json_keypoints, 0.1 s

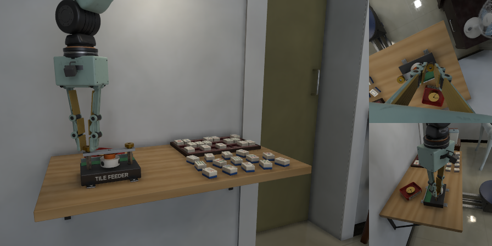R 705 671 117, 0 0 -100, 52 85 0, 25. Camera -105 684 312, 92 -36 -18, -36 -93 0
{"arm": {"points": [705.3, 671.3, 236.7, 693.5, 652.0, 116.7, 717.1, 690.4, 116.7]}}

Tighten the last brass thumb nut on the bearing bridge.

{"arm": {"points": [705.4, 671.5, 236.9, 689.8, 659.1, 117.0, 720.7, 683.5, 116.9]}}
